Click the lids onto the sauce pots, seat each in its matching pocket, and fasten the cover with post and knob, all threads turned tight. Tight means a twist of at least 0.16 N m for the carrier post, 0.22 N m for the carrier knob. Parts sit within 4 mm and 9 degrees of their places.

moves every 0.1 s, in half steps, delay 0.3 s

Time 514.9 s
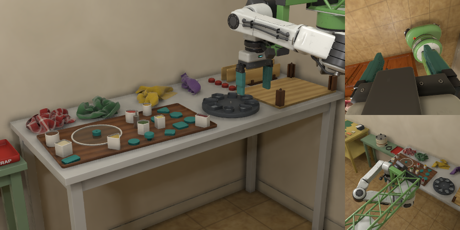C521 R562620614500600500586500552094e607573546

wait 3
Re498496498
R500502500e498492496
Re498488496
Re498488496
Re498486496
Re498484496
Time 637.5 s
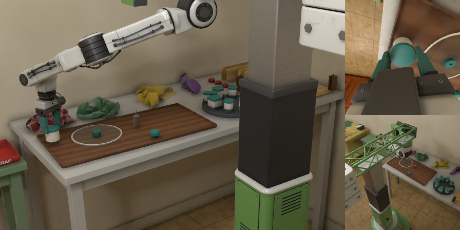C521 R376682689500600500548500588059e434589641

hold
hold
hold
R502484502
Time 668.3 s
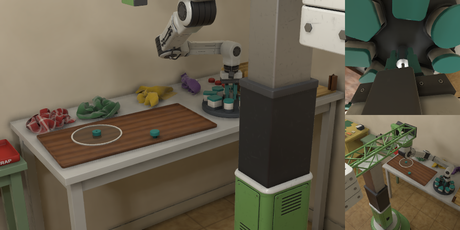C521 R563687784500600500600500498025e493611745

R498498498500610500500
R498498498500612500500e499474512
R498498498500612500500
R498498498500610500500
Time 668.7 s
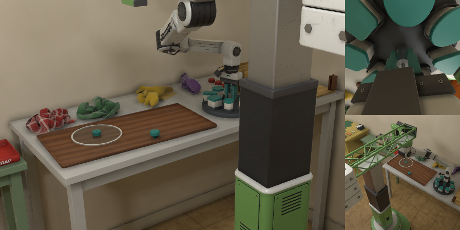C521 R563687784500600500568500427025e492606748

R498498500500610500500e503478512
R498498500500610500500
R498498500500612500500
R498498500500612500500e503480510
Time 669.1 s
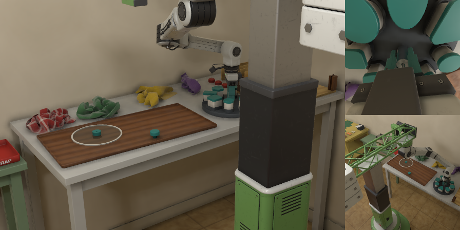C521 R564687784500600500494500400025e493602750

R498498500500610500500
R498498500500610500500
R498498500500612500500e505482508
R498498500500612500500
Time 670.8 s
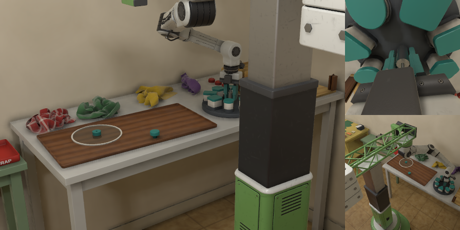C521 R563687784500600500412500548031e495593754

R500500500500416500500
R500500500500396500500e498510496
R500498500500394500500
R502500500500394500500
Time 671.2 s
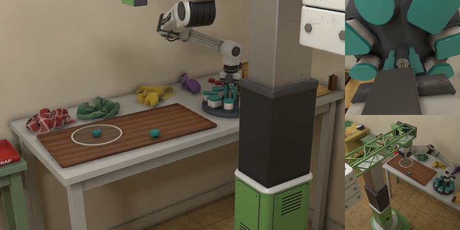C521 R563687784500600500404500528031e494593754

R500500498500392500500e497514494
R500500498500392500500
R500498500500392500500
R500500500500392500500e497516492
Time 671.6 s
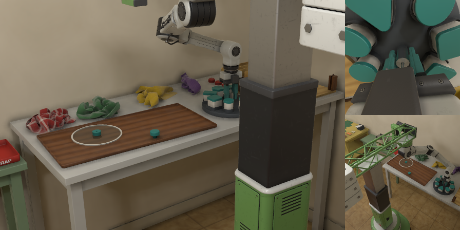C521 R563687784500600500412500453031e494596753

R500500500500392500500
R500498500500392502500
R500500498500392500500e499520492
R500500500500392500500
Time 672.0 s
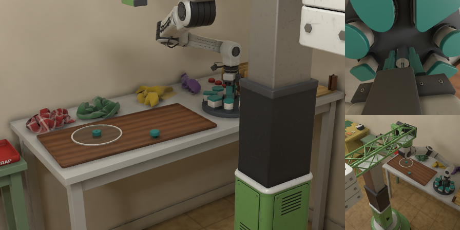C521 R563687784501600500462500408031e493600751

R500500500500392500500
R500500500500392500500e501520490
R500498500500392500500
R500498500500394500500
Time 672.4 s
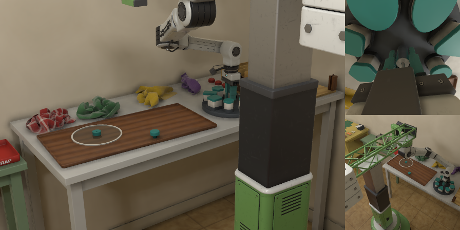C521 R563687784500600500547500412031e492604749

R500500500500394500500e501524486
R500500500500392500500
R502500500500392500500e503524486
R502500500500392500500
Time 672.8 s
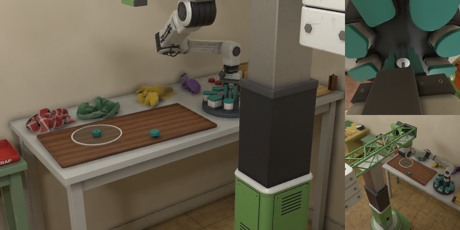C521 R563687784500600500592500461031e492609746

R500498500500392500500e503524484
R500500498500392500500
R500500500500400500483
R500500500500436500500
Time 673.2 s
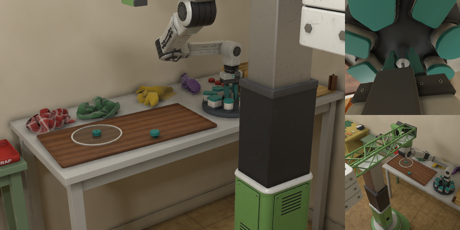C521 R563687784500600500588500547031e493614743

R500498500500474500500
R500498500500494500500
Re498494504
hold
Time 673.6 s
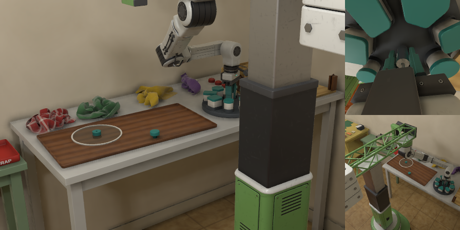C521 R563687784500600500549500587031e494619740

R500500500500508500500
R500500500500544500500
R500500500500584500500
R500500500500604500500e494470519
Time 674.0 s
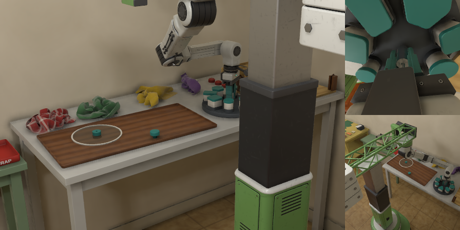C521 R563687784500600500548500588025e494619740

R500500498500606500500
R500500498500608500500e494470519
R500500498500608500500
R500500498500608500500
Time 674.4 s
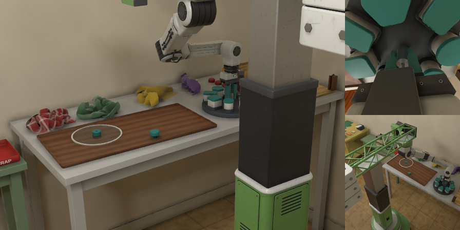C521 R563687784500600500589500546025e493615742

R500500498500608500500e497472514
R500500498500608500500
R500500498500608500500
R500500498500608500500e499476512
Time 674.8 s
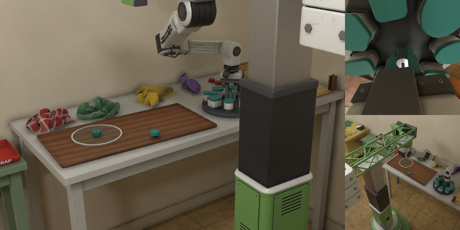C521 R563687784500600500595500470025e492610746

R498500498500608500500
R498500498500608500500
R498500498500608500500e501478510
R498500500500608500500
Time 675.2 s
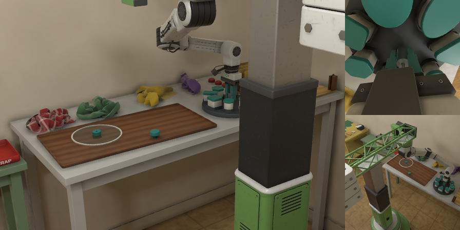C521 R563687784500600500546500411025e493605749

R498498500500608500500
R498498500500608500500e503482510
R498498500500608500500
R498498500500608500500e505482510
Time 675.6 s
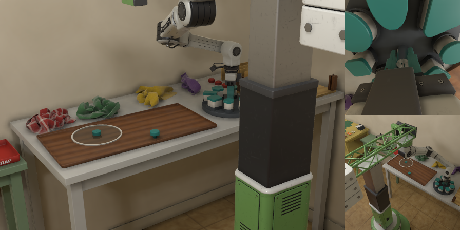C521 R563687784500600500470500405025e493600751

R498498500500608500500
R498498500500608500500
R498498500500608500500e505484508
R498498500500608500500
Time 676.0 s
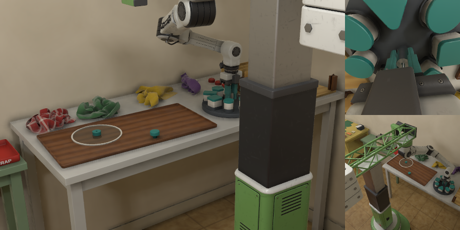C521 R563687784500600500411500454025e494597753

R498498500500602500500
R500498500500566500500
hold
hold
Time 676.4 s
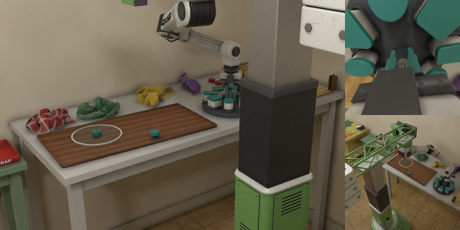C521 R563687784500600500404500529025e494594754

hold
R500498500500500500510
R500498500500500500506
hold
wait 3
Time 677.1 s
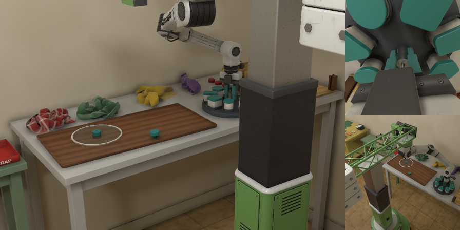C521 R563687784500600500412500548025e494593754

R500500500500476500500e502496502
R500500500500436500500
R500500500500406500500
R500500498500394500500e498512496
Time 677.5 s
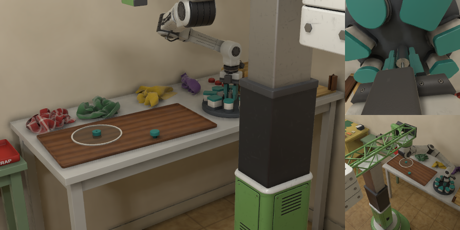C521 R563687784500600500412500547031e494593754

R500498500500392500500
R500498500500392500500
R500500500500392500500e497514494
R500500498500392500500
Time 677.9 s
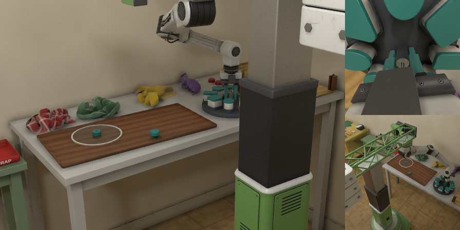C521 R563687784500600500400500490031e494595753

R500498500500392500500
R500500500500392500500e497516492
R500500500500392500500
R500500500500392500500
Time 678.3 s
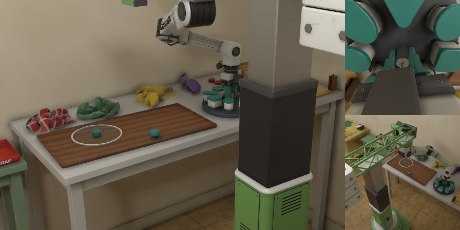C521 R563687784500600500436500423031e493598752

R500500498500392500500e499518490
R500500500498392500500
R500498500500392500500
R500500500500392500500e499520490
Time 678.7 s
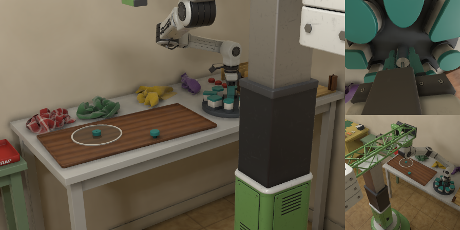C521 R563687784500600500510500400031e492602750

R502500500500394500500
R500500500500394500500
R500500498500392500500e501524486
R500498500500392500500
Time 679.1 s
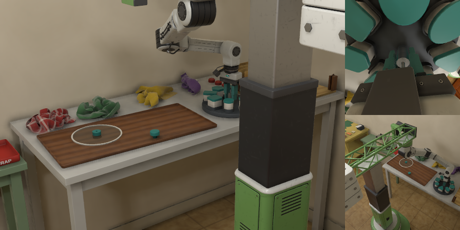C521 R563687784500600500577500436031e492606748

R500498500500392500500
R500500500500392500500e503526486
R500500500500392500500
R500500500500392500500
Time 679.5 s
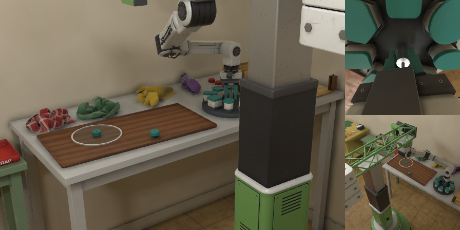C521 R563687784500600500600500509031e492611745

R500498500500416500483e505520486
R500500498500456500500
hold
R500500500500498500500
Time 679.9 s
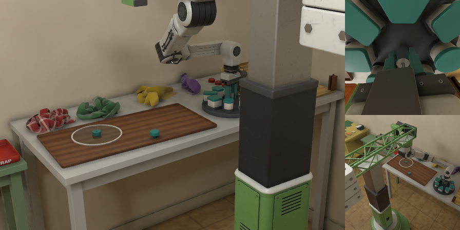C521 R563687784500600500564500577031e493618741

hold
hold
R500498500500524500500
R500498500500566500500
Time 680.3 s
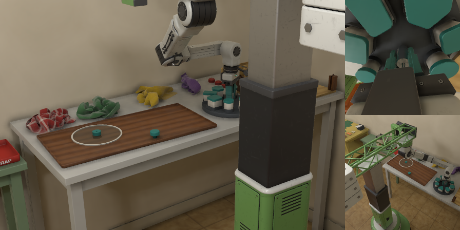C521 R563687784500600500547500588025e493619740

R500498500500596500500e494472519
R500498498500606500500
R500498498500608500500e496468520
R500498498500608500500
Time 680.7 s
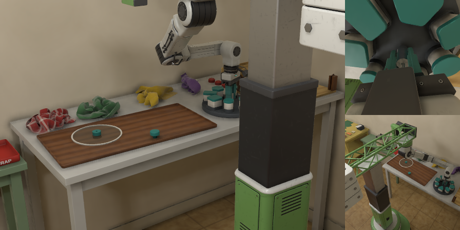C521 R563687784500600500565500576025e493617741

R500498498500608500500
R500498498500608500500e499472516
R500498498500608500500
R500498498500608500500
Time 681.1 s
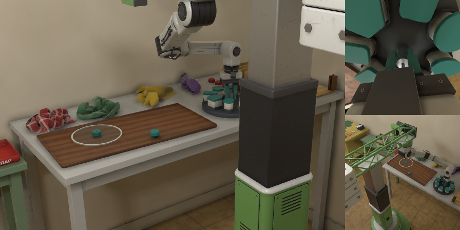C521 R563687784500600500600500509025e492611745

R498498498500608500500e499476514
R498498498500608500500
R498498498500608500500
R498498500500608500500e503476512
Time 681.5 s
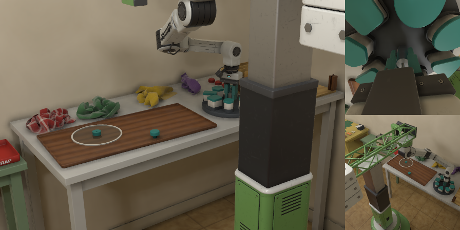C521 R563687784500600500577500436025e492606748

R498498500500608500500
R498498500500608500500
R498498500500608500500e503480510
R498498500500608500500
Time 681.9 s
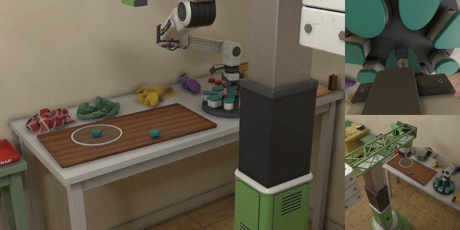C521 R563687784500600500509500400025e493602750

R498498500500608500500
R498498500500608500500e503482508
R498498500500610500500
R498498500500608500500
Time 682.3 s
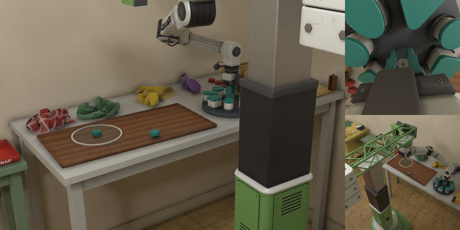C521 R563687784500600500436500423025e494598752

R498496500500608500500e501484506
R500496500500608500500
R500496500500586500500
R500496500500546500500e502490504
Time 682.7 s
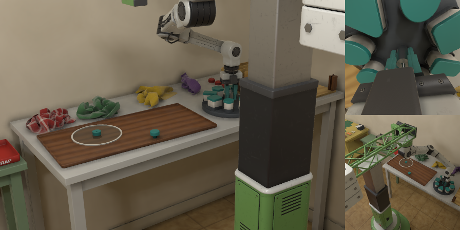C521 R563687784500600500400500491025e494595753

hold
hold
hold
hold
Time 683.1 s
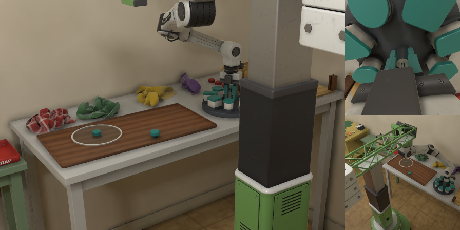C521 R563687784500600500411500546025e495593754

hold
R500496500
R500494500
hold
hold
R500494500500502500510
R500494500500502500508
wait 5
